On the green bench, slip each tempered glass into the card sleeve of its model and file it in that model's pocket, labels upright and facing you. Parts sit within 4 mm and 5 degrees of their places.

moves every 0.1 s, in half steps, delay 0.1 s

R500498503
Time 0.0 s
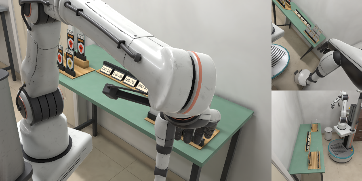C529 R526606371500600499539500592136t521485675i530648677m506649678r482650673l460647646e452536418

B502504500
B505516500
B510530500
B515542500
B518550500
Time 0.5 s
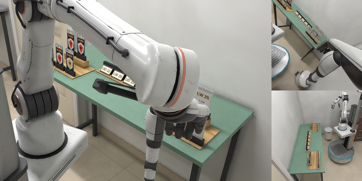C529 R517606379500600500539500592136t521484675i530648677m506649678r482650673l460647646e443535426

B518553500
R499500501 B517549500
B514540500
B510528500
B505514500
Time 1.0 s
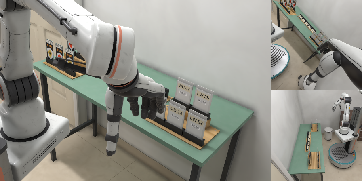C529 R498606397500600499539500592136t521484675i530648677m506649678r482650673l460647646e424535443

hold
hold
hold
hold
hold
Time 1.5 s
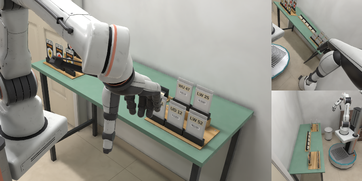C529 R498606397500600500539500592136t521484675i530648677m506649678r482650673l460647646e424536444

hold
Ri501500500m501500500r500478502l501493503
Ri503500500m502500500r500439488l503462509
Ri503500500m503500500r503414448l509419487
Rr503437427l509419448
Rl505455435
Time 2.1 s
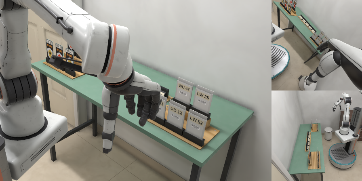C529 R498606397500600500539500592136t521484675i533648677m508649678r484566638l467578645e424536444

Rr501497478l501492460
Rl501503484
Rt500501500i501496501m500498500r501501493l501502494
R500500517t500507501i501490501m500493500r500501494
R503500537t500512501i500486501m500488500l500500498
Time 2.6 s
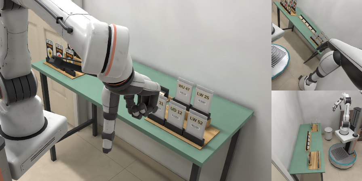C529 R498606397500600500539500592136t522485675i534645678m509648678r486557596l470555586e423535444

R505498564t500515501i500489500m500488500
R506498583t500513500i500489500m500488500
R507498599500502500500t500512500i500490500m500488500
R509500609t500513500i500489500m500488500
R509500612501502499500t500513500i500490500m500488500
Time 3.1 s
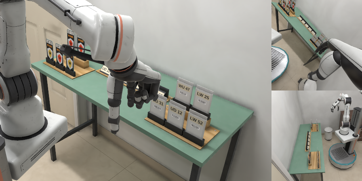C529 R500606417499600499540501592098t522507677i533625678m509627678r486557594l470555585e416531457

R509500609503502497500t500511500i500489500m500488500
R509498609503504497500t500510500i500489500m500488500
R509498609503504497500t500509500i500488500m500488500
R509500612503504497500t500509500i500488500m500488500
R509500609503504497500t500509500i500487500m500488500
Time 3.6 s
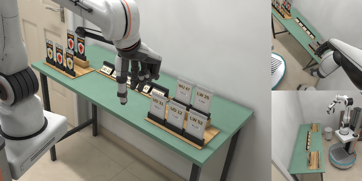C529 R503607447500600499542501591062t522524677i534606678m509608678r486557594l470555585e404530467

R509500609503506497500t500509500i500487500m500488500
R509500609504506496500t500510500i500493500m500488500
R506500612506506497500t500510500i500494500m500495500
R505500610506506497500t500505500i500498500
R503502609504506496500t500506498i500493498m500496498r500500498l500500499
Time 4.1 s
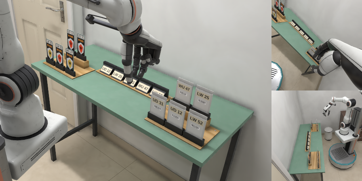C529 R505607477500600500547500588032t522539677i534591679m509592678r486557594l470555585e394531469

R499502608504506496500t499500500i500498500m500499500r500500499l501500500
R495502609504506496500t500501500i500499500
R492502609504506496500t501513497i499495498m500495498r500501498l501500498
R489502609504506496500t500500501i500501500m500499500r500500501l500500501
R485504608506508497500t500501500i500501500m500499500r500500501l500500501
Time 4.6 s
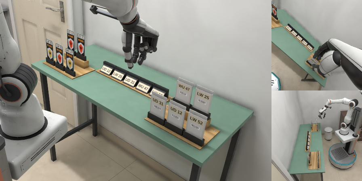C529 R504608507501600501552499585017t522548675i533585677m509588676r486557592l470555583e389532465

R482506608506508497500t500508498i500497499m500496499r500500498l500501498
R480504604504506496500t500499501i500502501m500501501r500500501l501500500
R486502572i500503501r500500501l500500501
R493500527
hold
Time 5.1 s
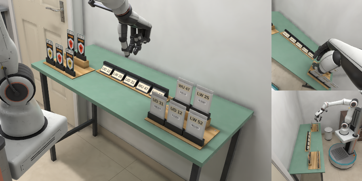C529 R500610531503600502556497583023t522545677i533589678m509589678r486557594l470556585e390532461

R501498499504500499500t500499500
hold
R500500503
R489502534500502500500
R477506578500506500500
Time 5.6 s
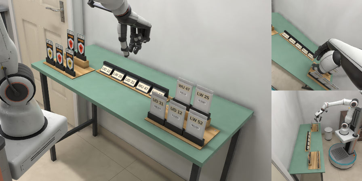C529 R500609532503600504556495582025t521543677i533589678m509589678r486557594l469556585e390532460

R468510602501506499500
R465508605503506497500
R462508602504506499500
R458508604504506499500
R455510601
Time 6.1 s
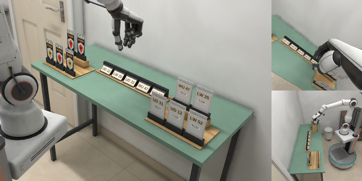C529 R491612559504600504561495579025t521543677i533589678m509589678r486557594l469556585e398531460

R449510598504504499500
R448510597504504499500
R445510597504504499500
R442512594
R441512590503502500500
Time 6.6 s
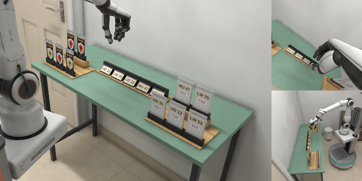C529 R477615586505600504564493576025t521543677i533589678m509589678r486557594l469556585e406530469

R439510589503502500500
R436512589503502500500
R436512586503502500500
R435512587
R435512587
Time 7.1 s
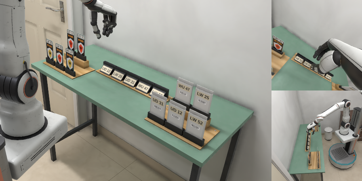C529 R460619610505600505566493575025t521543677i533589678m509589678r486557594l469556585e410532485

R435514584
R436512583503500500500
R436510583
R439510580
R442512577
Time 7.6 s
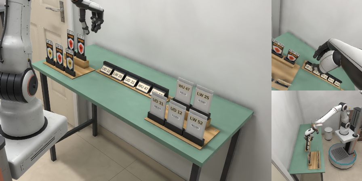C529 R442623634505600505566493574025t521543677i533589678m509589678r486557594l469556585e409539504

R450510569
R458506554
R472502537
R482500524
R492500511
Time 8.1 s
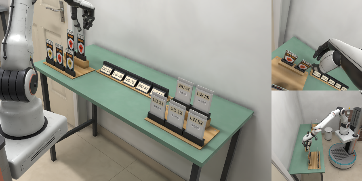C529 R431625650506600505566493574025t521543677i533589678m509589678r486557594l469556585e406546517

hold
hold
R501498496
R501500496
R494514497
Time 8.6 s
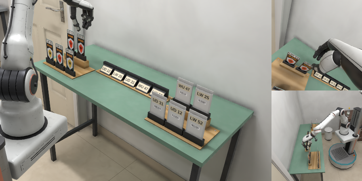C529 R430626651505600506566492575025t521543677i533589678m509589678r486557594l469556585e406546517

R489534497
R489546497
R494542497
R500532497
R500522497
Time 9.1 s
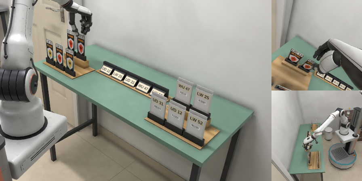C529 R427635651505600506566492575025t521543677i533589678m509589678r486557594l469556585e405547519

R501510496
hold
hold
R501498499
Rt500503500i500498500m500498500
Rt500506500i500495500m500495500
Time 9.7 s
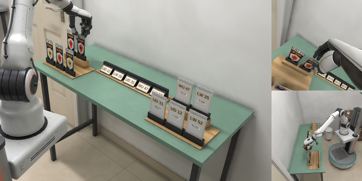C529 R427638651505600506566492575024t521544677i533589678m509589678r486557594l469556585e405547520

Rt500506500m500494500
Rt500506500i500495500m500494500
Rt500505500i500495500m500494500
Rt500505500i500495500m500494500
Rt500505500i500494500m500494500
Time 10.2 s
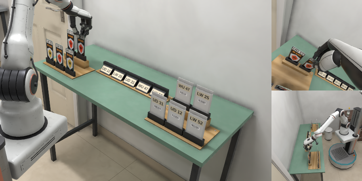C529 R427638651505600506566492575006t522553677i533581678m509579678r486557594l469556585e405547519

Rt500505500i500494500m500494500
Rt500505500i500494500
Rt501511496i499495498m500495497r500500499l501500499
Rt502526489i497490495m499488493r500500496l501500496
Rt504539481i496483492m498482489
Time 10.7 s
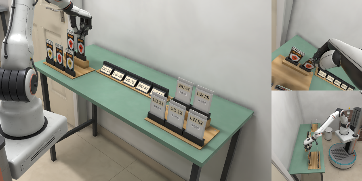C529 R427638651505600506566492575000t522558676i533575678m509575678r486557592l470556583e405547519

Ri496483492m498482489r500500496l501501496
Rt505538482i496482492m500480489r500500496l501501496
Rr500500496
R503496497r500501496l500501497
R504494496r500501496l500501497
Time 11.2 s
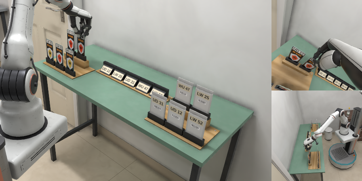C529 R427638651505600506566492575000t521559676i533575677m503574678r486557586l470557577e405547519

R503494494
Rr499501496l500501497
hold
hold
Rt504538482i496482492r500502499l502497502
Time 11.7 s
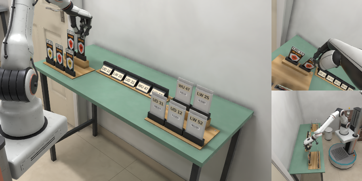C529 R428637651505600506566492575000t521559676i533575677m503574678r486560581l470555575e405547519

hold
Rl502497503
Rl502498502
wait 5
R503484497
R503472497
R500458497
R500454497
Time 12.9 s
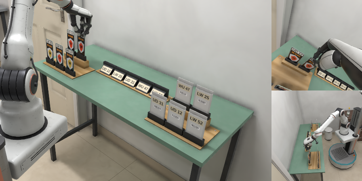C529 R428634651505600506566492575000t521559676i533575677m503574678r486560581l471554576e405546518

R500454497
R503464497
R501480499
hold
R500498497
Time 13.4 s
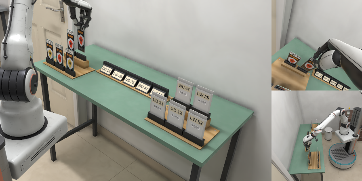C529 R428625651505600506566492574000t521559676i533575678m503574678r486560581l471554576e405545517

hold
hold
hold
R517494477
R536490454
R551482433
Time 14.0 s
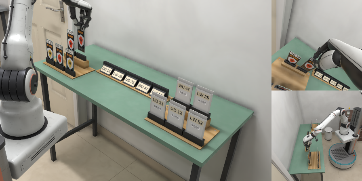C529 R430625648505600506566492575000t521559676i533575678m503574678r486560581l471554576e406543513

R561480420500498500500
R567480414
R566482411
R566480411500500500500
R568480413
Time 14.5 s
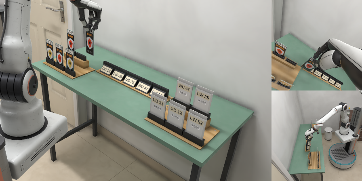C529 R447620626505600507565491575000t521559676i533575678m503574678r486560581l471554576e409534492

R568480413
R565482413499498499500
R566480411
R568480410
R567480414500500500500
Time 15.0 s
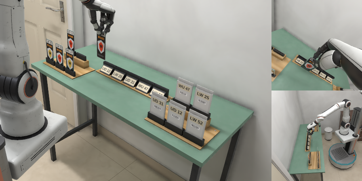C529 R465615603506600508564490576000t521559676i533575678m503574678r486560581l471554576e407530474

R567482414500498500500
R566482411
R567480414
R567480414499500499500
R568482413
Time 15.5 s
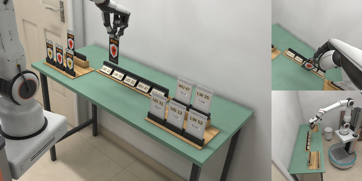C529 R484610579506599509563489577000t521559676i533575678m503574677r486560581l471554576e401530463

R567484414500498500500
R568486413
R568488413
R568488413
R569490411
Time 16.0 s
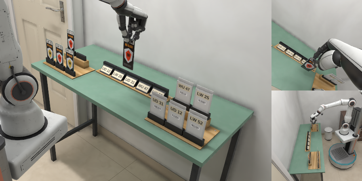C529 R502607556505599510562489577000t521559676i533575678m503574677r486560581l471554576e398531463

R568494413
R568496413
R567498414
R564500417
R560500424
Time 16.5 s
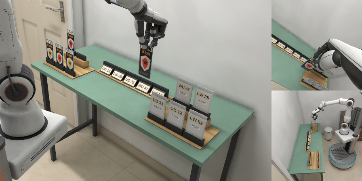C529 R521605532506599510562489577000t521559676i533575678m503574677r486560581l471554576e404530467

R549500438
R537502450
R526502464499500499500
R518500476
R510500484
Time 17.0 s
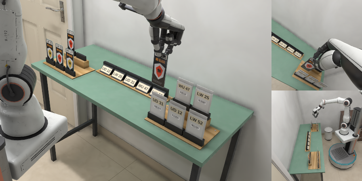C529 R532605518506599510562489578000t521559676i533575678m503574677r486560581l471554576e411530468

R506500491
R503502497
R500504500
hold
hold
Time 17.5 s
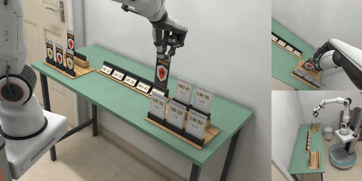C529 R534606516506599509562489578000t521559676i533575678m503574677r486560581l471554576e412531468

hold
hold
R497500500
R496500501
R496500501
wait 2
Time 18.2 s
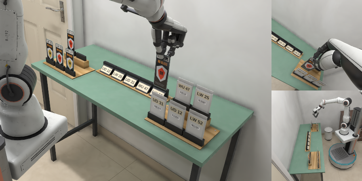C529 R533607516506599509562489578000t521559676i533575678m503574677r486560581l471554576e412530468

R497506494
R494514489
R494522492500498500500
R497526497
R499530499
R500530500
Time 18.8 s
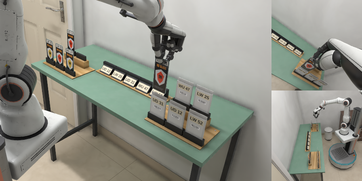C529 R533612515506599509561489578000t521559676i533575678m503574677r486560581l471554576e412531468

R503522506
R506516508
R503512506
R500514503
R499520499
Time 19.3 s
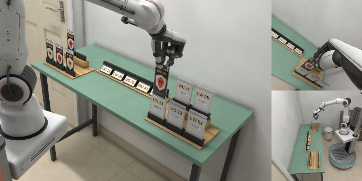C529 R534618516506599509562489578000t521559676i533575678m503574677r486560581l471554576e415531468

R497528497
R497542497
R497558497
R496570499
R496576499
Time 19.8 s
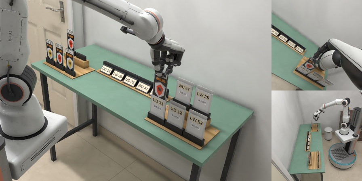C529 R533629515506599509561489578000t521559676i533575678m503574677r486560581l471554576e419531469

R499570499
R499560499
R497546500
R497534500499502499500
R499518499
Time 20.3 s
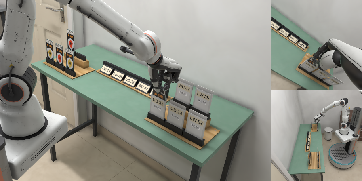C529 R533646515506599509562490578000t521559676i533575678m503574677r486560581l471554576e426533469

R499508499
hold
hold
hold
Rt502520492i498491496m502490495l500500501
Rt500501500i500499500m500499500r500500499l500500501
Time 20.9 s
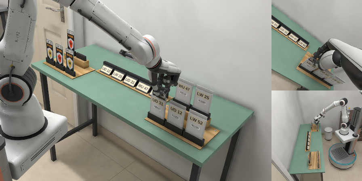C529 R533648515506599508562490578000t521559676i533575678m503574678r486560581l471554576e426533469

Rt500499500i500501500m500501500r500500499l501500500
Rt500499500i500501500m500502500r500499500l501500500
Rt500499499i500502499m500502499r499500500
Rt500498500i500503500m500503500r500500501
Rt500491500i500509500m501509500r500500504l501500502
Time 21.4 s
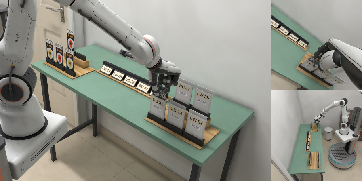C529 R533648515506599508562490578001t521555676i534578677m503577678r486559581l470554576e426533469

Ri500507500m503509500r500499505
Rm503506500l500501505
Rm503502500r499499503l500501505
R499506501m503500500r500500503
R500518500499504501500m502500500r500500503
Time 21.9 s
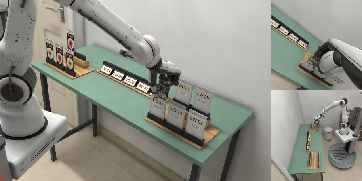C529 R533648515506599508562490578017t521547676i534585677m508586678r486558588l470555583e426533470

R500528500497506500500r500500503l500501502
R500530500497506500500r500500503
R499524499497504500500r500500503
R499512499497504500500
R499504499r500499502
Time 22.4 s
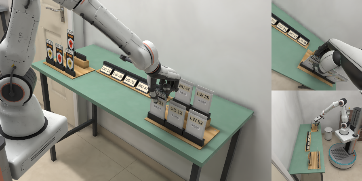C529 R534655515505600506566492575017t521547676i534585677m509586678r486558593l469556585e429534470

hold
hold
Rt500503500i500499500m500498500
Rt500505500i500497500m500496500
Rm500496500
Rt500504500i500497500m500495500
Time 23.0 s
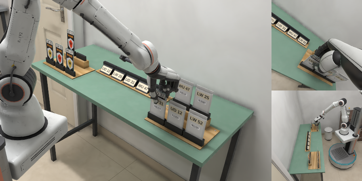C529 R534655515506600505566492575011t521550677i534583678m509583678r486557594l469556585e429534470

Rt500504500i500497500m500495500
Rt500504500i500497500m500495500
Rt500504500i500496500m500499500
Rt500499500i500496501m500501500
Ri500496500
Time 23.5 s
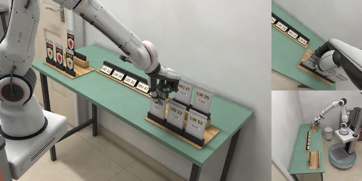C529 R534655515506600505566492575004t521554677i534579678m509579678r486557594l469556585e429534470

Rt502515495i499495497m500492496r500500498l501500499
Rt504532488i497489494m499485493r500500496l501501496
Rt505542481i496484492m499481490r500500496
Rt505539482i496482492r500500496l501501496
Rr500500496l501501497
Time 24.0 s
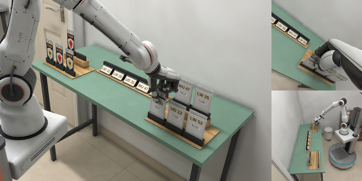C529 R534655515506600505566492575000t522557676i534578677m511578677r486557590l470556581e429534470

Rm496481490r500500496l501501497
Rr500501496l500501497
Rr500501496l500501497
Rt504537482l502496500
Rl502496501
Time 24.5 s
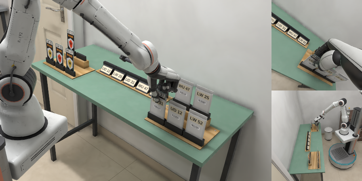C529 R534655515506600505566492575000t522557676i534578677m510578677r486558584l470558576e429534470

hold
Rr499500499
hold
hold
hold
hold
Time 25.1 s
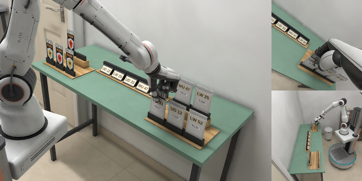C529 R534655515506600505566492575000t522557676i534578677m510578677r486558583l471554577e429534470

hold
hold
R499488501
R500476500
R500460500
R497450500
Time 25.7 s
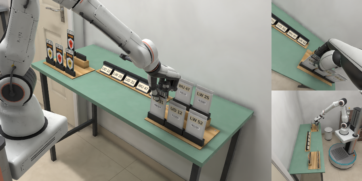C529 R534652515506600505566492575000t522557676i534578677m510578677r486558583l471554577e426533470

R497450500
R500460500
R500478500
hold
hold
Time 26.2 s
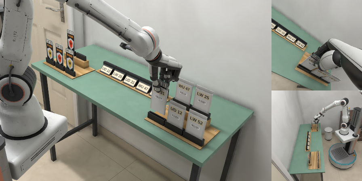C529 R534642515506600505566492575000t522557676i534578677m510578677r486558583l471554577e422532469

hold
R483492514
R465486533
R446480553
R436478566
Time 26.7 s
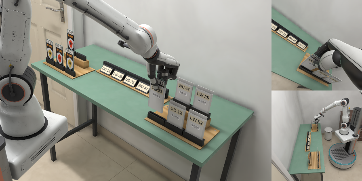C529 R529641520506600505566492575000t522557676i534578677m510578677r486558583l471554577e416531469

R432478579500498500500
R435480587
R444486596
R454490600
R463492604
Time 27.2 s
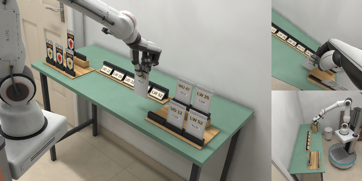C529 R512636543506600505566493575000t522557676i534578677m510578677r486558583l471554577e408530469

R466494607
R469496607501498501500
R468496608
R469498609
R472498609
